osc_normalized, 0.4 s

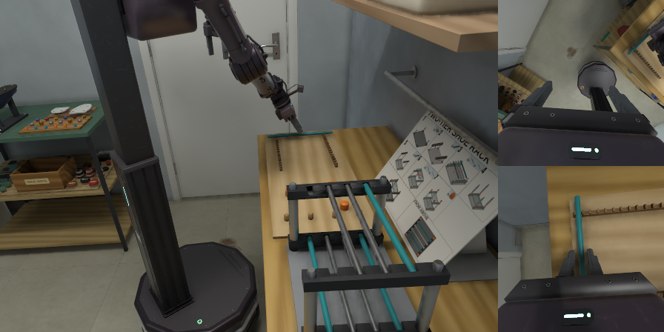R 532 -64 50, 40 -27 -88, -56 -83 0, 23. L 371 245 333, 0 0 -100, 0 -100 0, 110. Base. Camera -328 -1053 634, 46 74 -49, 82 -56 -8

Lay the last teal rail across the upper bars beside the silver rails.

[-0.002, 0.000, -0.127, -0.003, 0.003, -0.001, 0.58, 0.000, 0.000, 0.000, 0.000, 0.000, 0.000, -1.00, 0.000, 0.000, 0.000]
